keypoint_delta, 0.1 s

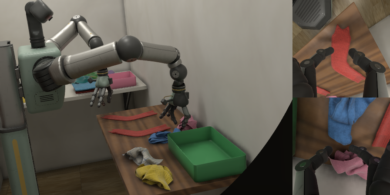R 92 619 1710, -5 100 3, -64 -6 77, 34, tips 0 -28 144, 23 99 133, 0 24 145, -23 97 134. L -273 593 2067, 0 100 -1, 47 1 88, 30, tips 0 25 145, 23 -103 129, 0 -23 147, -23 -100 131. Base. Camera 686, -3 27 96, 100 9 0

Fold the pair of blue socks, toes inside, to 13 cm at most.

R501501498502502505486498502t500500501i500504496m500502501r500502498 L500500500498500496502500504t500500500i500501500m500500500r500497498 B500500500
